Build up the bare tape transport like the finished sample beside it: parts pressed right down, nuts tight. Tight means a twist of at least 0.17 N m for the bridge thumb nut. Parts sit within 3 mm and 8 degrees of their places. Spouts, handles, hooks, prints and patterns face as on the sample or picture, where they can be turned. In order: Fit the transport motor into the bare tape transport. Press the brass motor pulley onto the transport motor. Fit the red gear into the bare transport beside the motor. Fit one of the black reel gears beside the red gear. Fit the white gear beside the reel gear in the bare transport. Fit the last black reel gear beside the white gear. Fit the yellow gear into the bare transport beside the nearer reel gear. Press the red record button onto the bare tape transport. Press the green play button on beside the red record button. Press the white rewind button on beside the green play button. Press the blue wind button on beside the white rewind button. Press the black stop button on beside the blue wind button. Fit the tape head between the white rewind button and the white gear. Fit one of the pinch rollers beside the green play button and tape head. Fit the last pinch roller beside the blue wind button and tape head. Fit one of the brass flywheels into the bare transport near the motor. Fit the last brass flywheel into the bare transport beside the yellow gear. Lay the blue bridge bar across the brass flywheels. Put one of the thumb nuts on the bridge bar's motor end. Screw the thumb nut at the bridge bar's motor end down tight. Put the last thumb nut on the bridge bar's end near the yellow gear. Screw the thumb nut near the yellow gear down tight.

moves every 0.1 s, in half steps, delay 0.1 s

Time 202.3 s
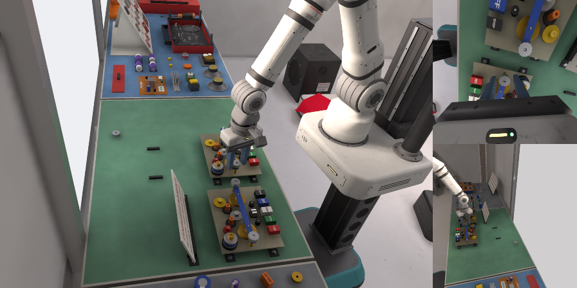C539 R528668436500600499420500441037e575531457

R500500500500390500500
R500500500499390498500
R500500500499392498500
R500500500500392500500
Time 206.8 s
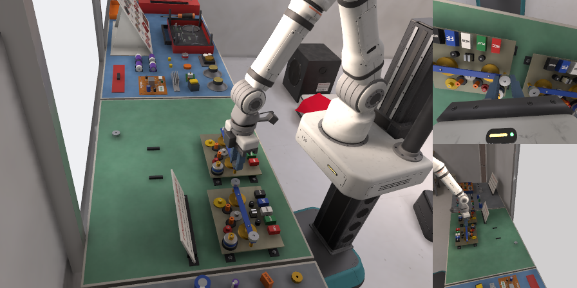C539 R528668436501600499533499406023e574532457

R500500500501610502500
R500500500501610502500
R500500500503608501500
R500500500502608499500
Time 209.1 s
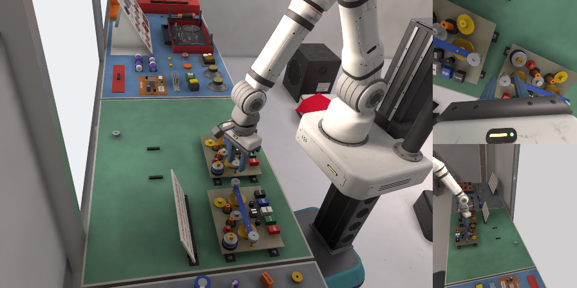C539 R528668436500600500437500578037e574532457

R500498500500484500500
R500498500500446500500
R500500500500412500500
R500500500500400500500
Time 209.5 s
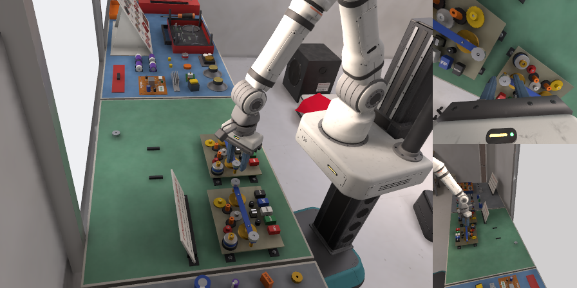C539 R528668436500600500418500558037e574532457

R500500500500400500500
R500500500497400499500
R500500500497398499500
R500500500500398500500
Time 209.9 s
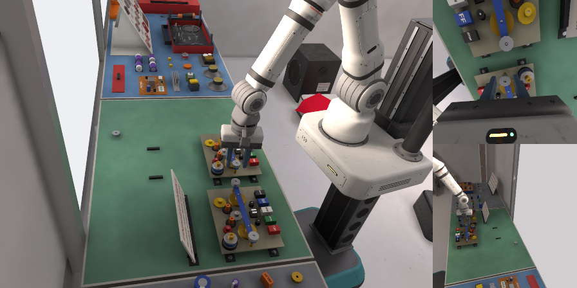C539 R528668436500600500401500486037e574532457

R500498500500398500500
R500498500499398498500
R500500500499400498500
R500500500500400500500
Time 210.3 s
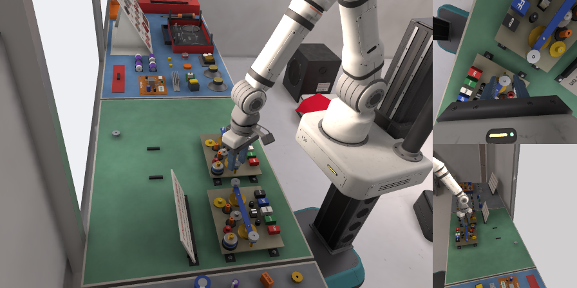C539 R528668436500600500439500421037e574532457

R502500499498398501500
R503500501497398499500
R500500500500400500500
R498500501500400500500
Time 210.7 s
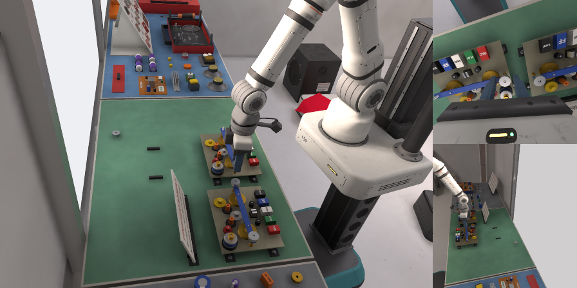C539 R528668436500600499510499400037e574531458

R500500500500398500500
R500500500500398500500
R500498500500398500500
R500498500499400498500
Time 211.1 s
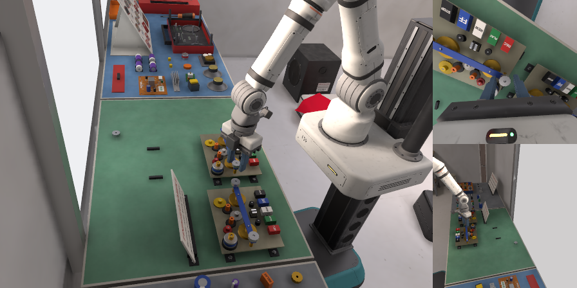C539 R528668436500600500576500435037e574532457

R500500500499400498500
R500500500500398500500
R502500499500414500500
R503500501500454500500
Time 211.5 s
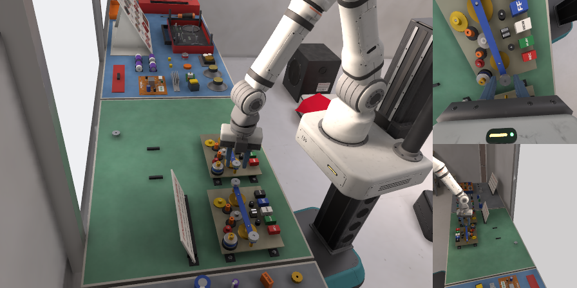C539 R528668435500600500600500504037e574532457

hold
hold
R500498500500500500463
hold
hold
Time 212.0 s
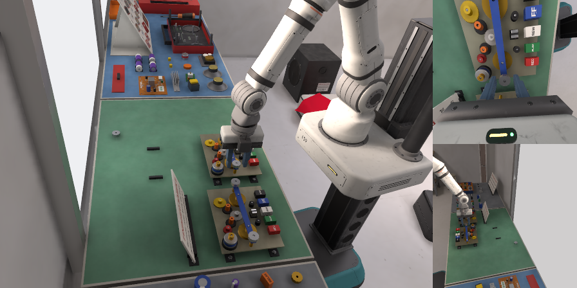C539 R528668436500600500599500516037e574532457

hold
R500500500
hold
R500500500500516500500
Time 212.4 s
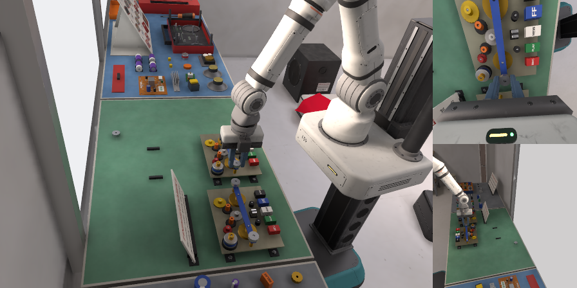C539 R528668436500600500599500516023e574532457

R500500500500554500500
R500500500500586500500
R500500500500598500500
R500500500500600500500
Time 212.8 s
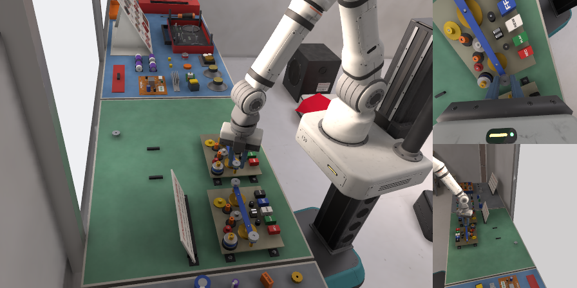C539 R528668436500600500596500471023e574532457

R500500500500600500500
R500500500503600501500
R500500500503600501500
R500500500501600502500
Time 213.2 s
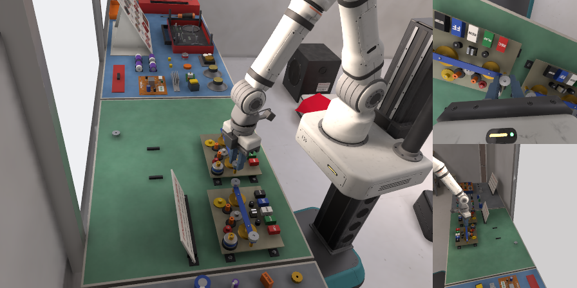C539 R528668436500600500550500414023e574532457

R500500500501600502500
R502500499500600500500
R502500499502600499500
R502500499502600499500
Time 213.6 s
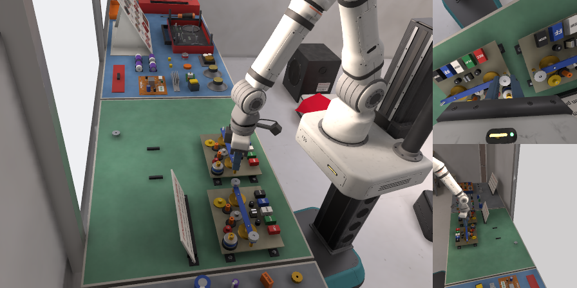C539 R528668436500600499477499403023e574531458

R502500499502600499500
R502500499502590499500
R500500500502566499500
R500500500502544499500
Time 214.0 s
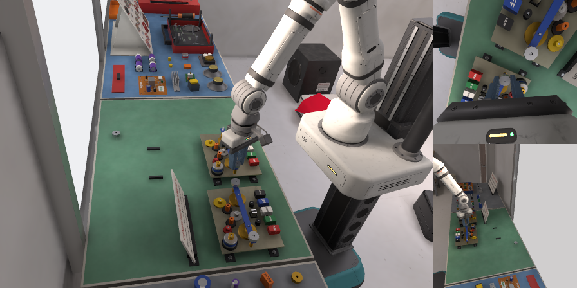C539 R528668436500600499421499439023e574531458

R500500500502536499500
R500500500502536499500
R500500500500536500500
R500500500500536500500
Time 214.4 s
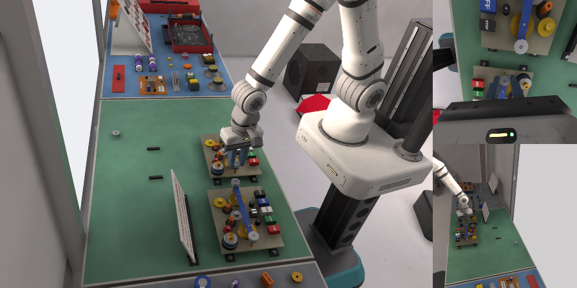C539 R528668436500600500407500464023e574531457

R500500500500536500500
R500500500500532500500
R500500500500524500500
R500500500500516500500
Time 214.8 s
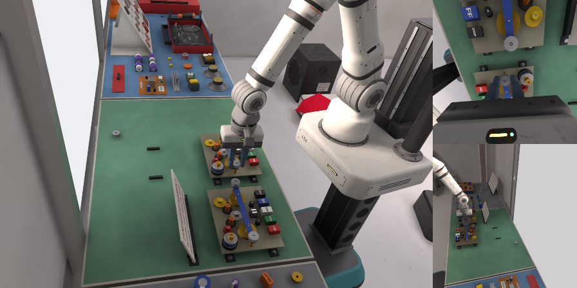C539 R528668436500600499401500486023e574531458

R500500500500514500500
R500500500500514500500
R500500500502514499500
R500500500502514499500
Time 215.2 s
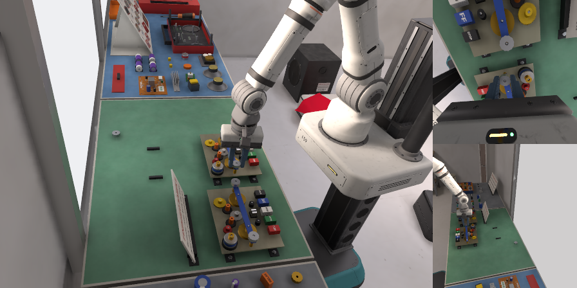C539 R528668436500600500400500496023e574531458

R500500500500514500500
R500500500500514500500
R500500500500514500500
R500500500500496500500
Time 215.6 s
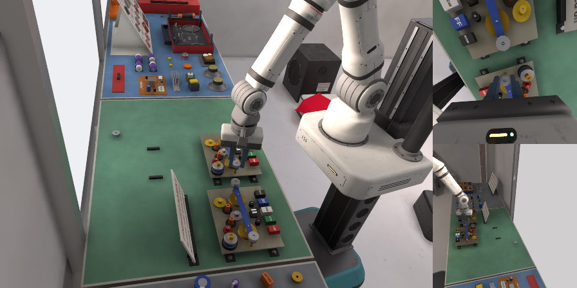C539 R528668436500600500400500504023e574532457

hold
hold
hold
hold
R500500500500510500500
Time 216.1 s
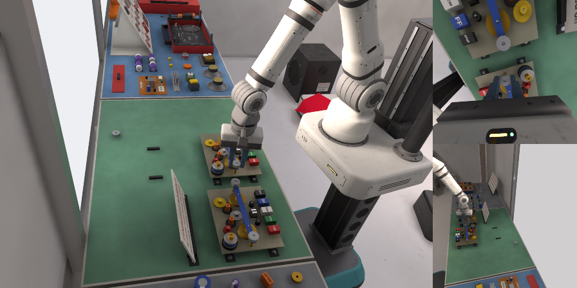C539 R528668436500600500400500502023e574532457

R500502500500524500500
R500502500500532500500
R500502500500532500500
R500502500500522500500
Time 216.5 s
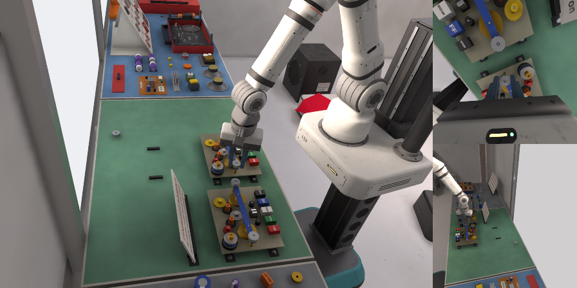C539 R528668436500600500401500517023e574532457

hold
hold
R500502500500502500514
hold
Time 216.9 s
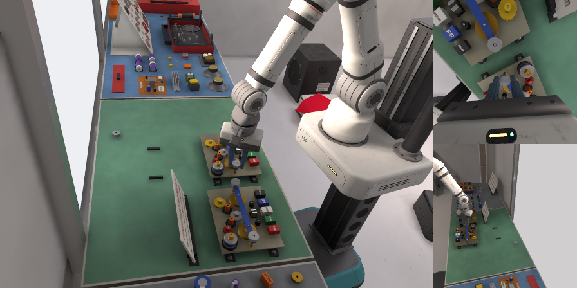C539 R528668436500600500403500523023e574532457

hold
R500500500500502500500
hold
hold
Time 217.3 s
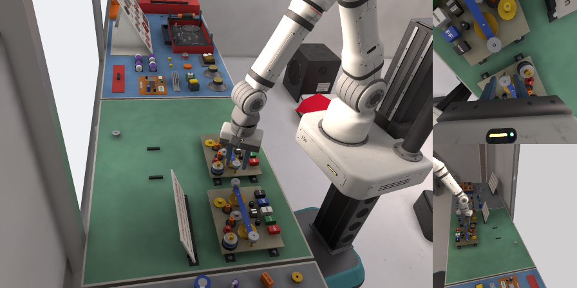C539 R528668436500600500403500524037e574532457

R500500500
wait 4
R500502500
hold
hold
hold
R500490500
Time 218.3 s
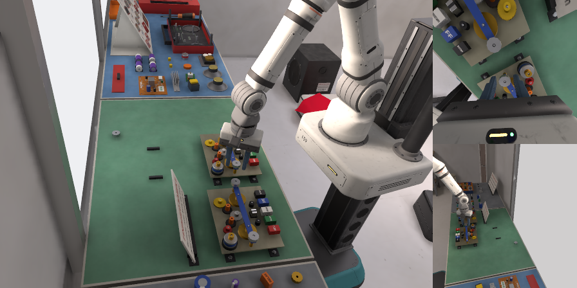C539 R528669436500600500403500524037e574532457

R498480501
R492470506500496500500
R482466510500490500500
R465474515500480500500
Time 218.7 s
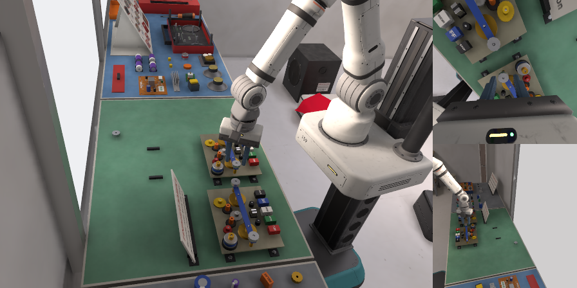C539 R526664436500600500402500522037e576530459

R447484523500472500500
R429494531500462500500
R416500537500456500500
R409500537500452500500
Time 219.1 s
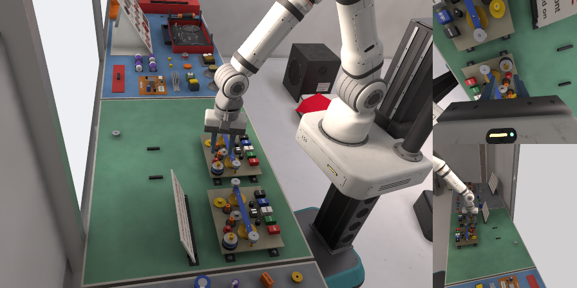C539 R514661442500600500400500498037e573531462

R406500539500452500500
R407500541500450500500
R407502541500450500500
R407506541500450500500
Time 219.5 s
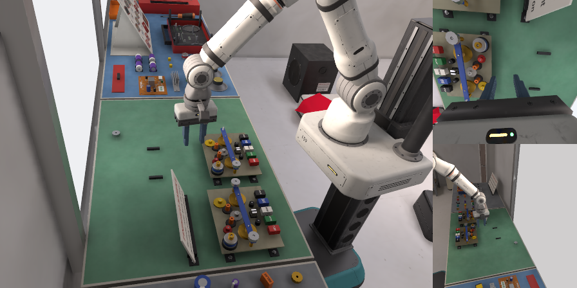C539 R493661450500600500408500462037e561538465

R407508541500450500500
R407512541501450502500
R406514539499452503500
R408518538498452501500
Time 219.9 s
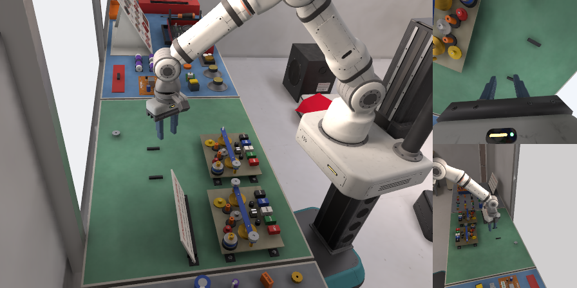C539 R472663459500600500428500430037e549548468

R407520541500450500500
R407520541501450502500
R408520538501450502500
R410522539500454500500
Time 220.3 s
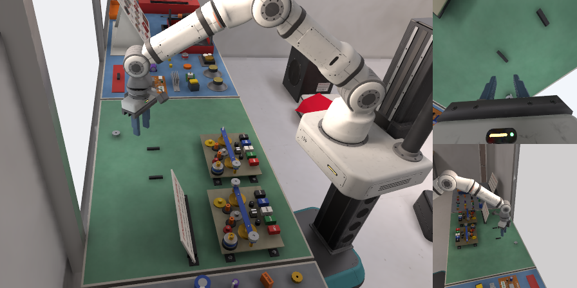C539 R452667468500600500458500409037e536563472

R416522537498456501500
R430520530499464503500
R446516521501472502500
R466514513501482502500
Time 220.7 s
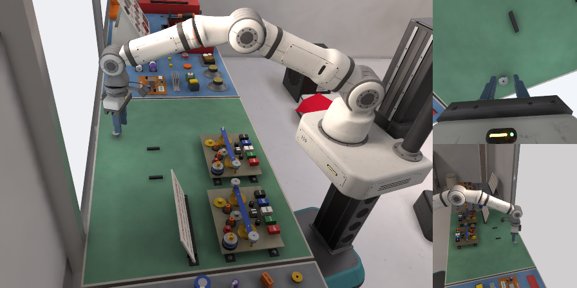C539 R436672475501600500487500401037e525583476

R482512508501490502500
R493506505
R498504501
hold
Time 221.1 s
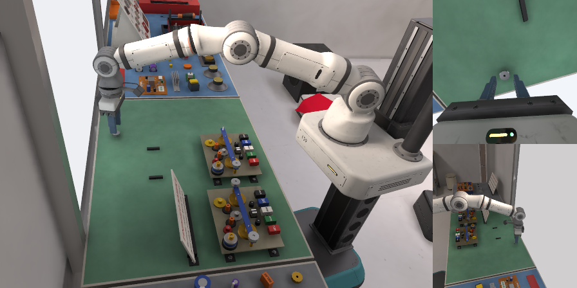C539 R432674476500600500494500400037e522592477

hold
hold
R500504500
R501512502
R501518502
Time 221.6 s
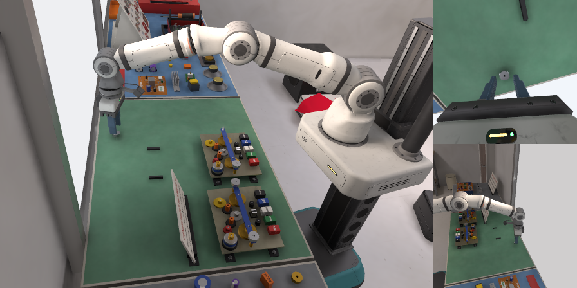C539 R432675476500600500494500400037e522593477

R500520500
R500520500
R500516500
R500512500
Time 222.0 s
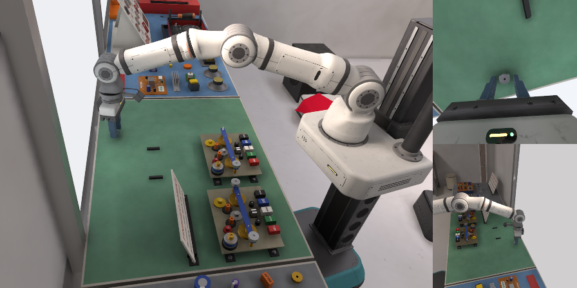C539 R432679476500600500494500400037e521595477

R500508500
hold
hold
R502498499500500500463
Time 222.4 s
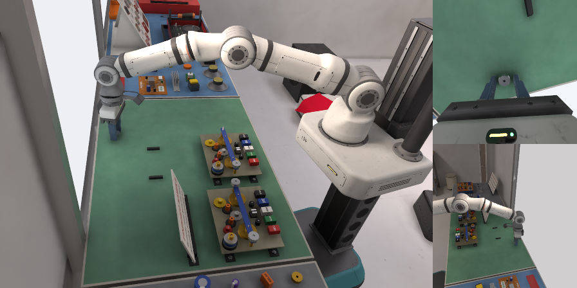C539 R432681476500600500494500400037e521596477

hold
R500500500
hold
hold
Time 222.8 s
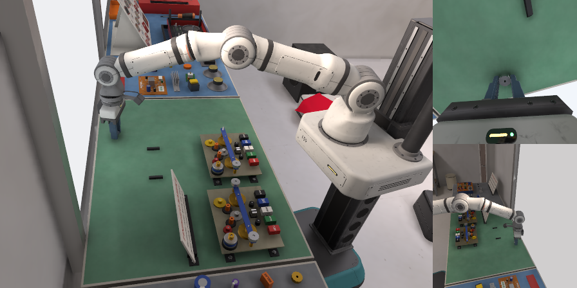C539 R432681476500600500494500400024e521596477

hold
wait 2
R505490502
R513476501
R531458502
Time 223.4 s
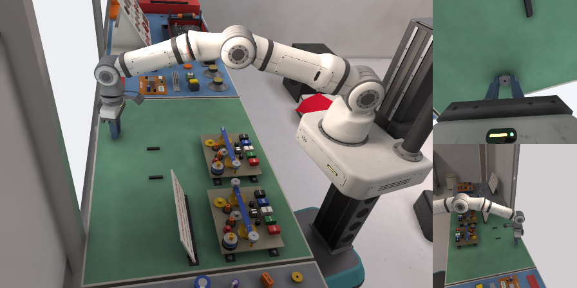C539 R432681477500600500494500400023e521595477

R553446501
R578440503
R595440502
R604450503499500498500
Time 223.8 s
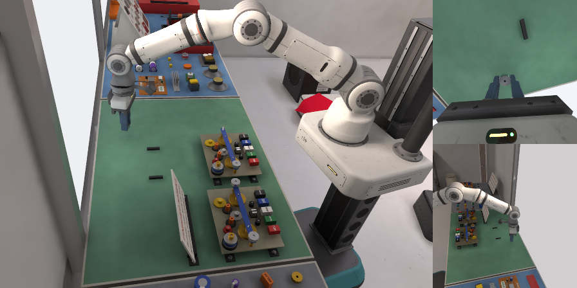C539 R443670477499600500494500400023e529574477

R608464503
R611480504
R611492504
R608498503
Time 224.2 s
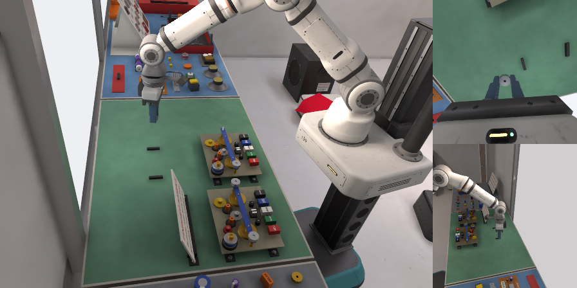C539 R466662478499600500494500400023e544552478

R608500503
R610500502
R608500503
R606500504
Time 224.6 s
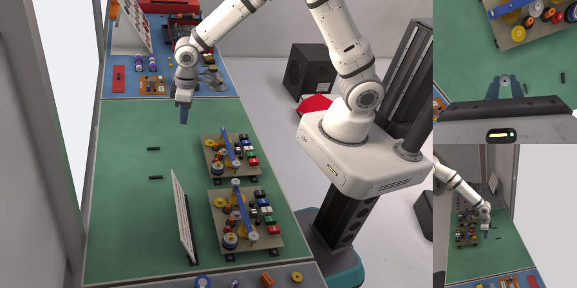C539 R490662479500600500494500400023e558539478

R605500505
R593500503
R575500502
R548502501
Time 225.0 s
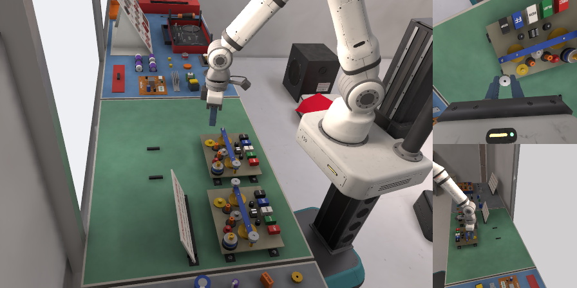C539 R512662480500600500494500400023e571531479

R527506501
R512508501
R503506501
R500502500
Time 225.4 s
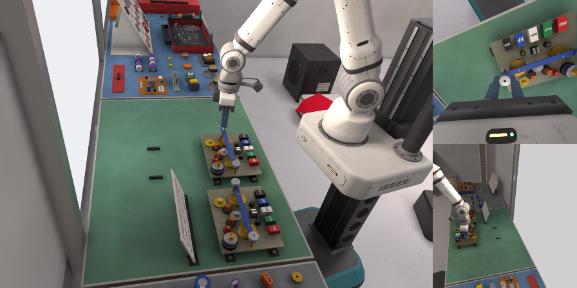C539 R519663480500600500494500400023e574529479

hold
hold
R499502498
R499504498
R500506500
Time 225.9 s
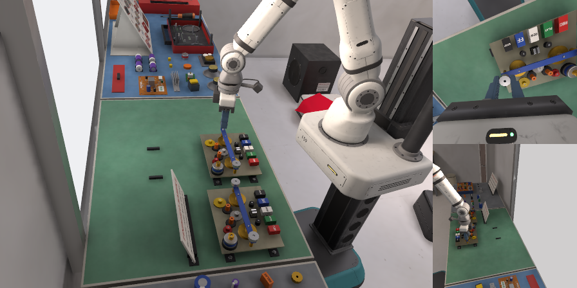C539 R519664480500600500494500400023e573530479

R500506500
R500508500
R500510500
R500510500
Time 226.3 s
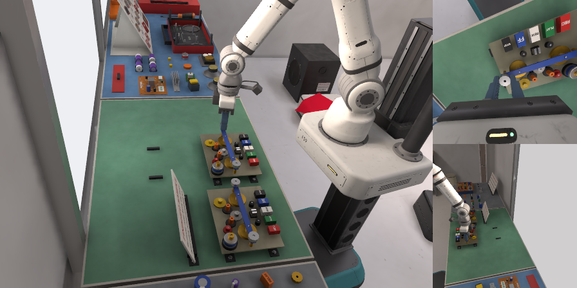C539 R519666480500600500494500400023e572530479

R500508500
R500508500
R500508500
R500510500
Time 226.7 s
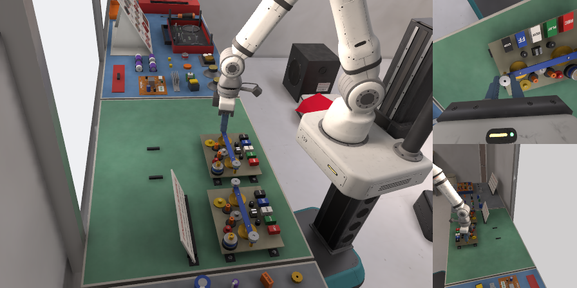C539 R519667480500600500494500400023e571531479

R498500501
hold
hold
hold
hold
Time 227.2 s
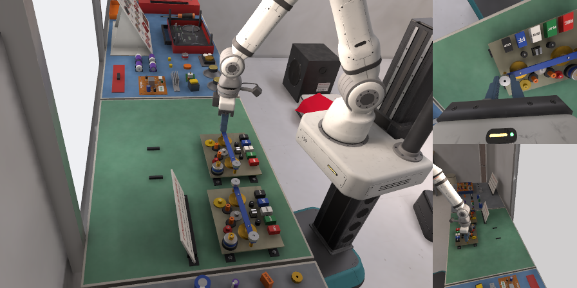C539 R519667480500600500494500400023e571531479

hold
R500500500500506500500
R500500500500544500500
R500502500501586502500
R500502500501604502500
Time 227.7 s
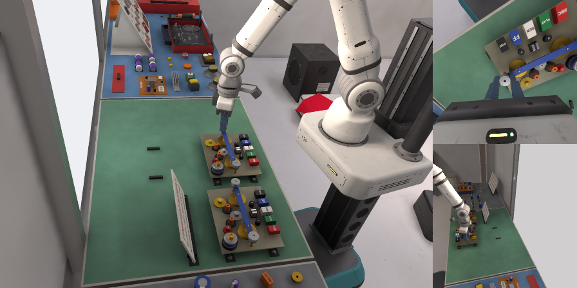C539 R519667480500600500472500404023e571531479

R500502500500608500500
R500502500502608499500
R500502500502608499500
R500502500502610499500
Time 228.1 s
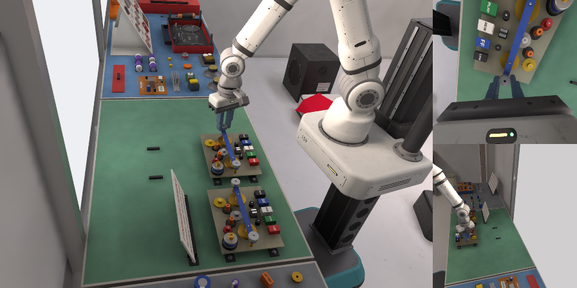C539 R519667480500600500411500454023e571531479

R500502500502610499500
R500502500502608499500
R500502500502608499500
R500502500502608499500
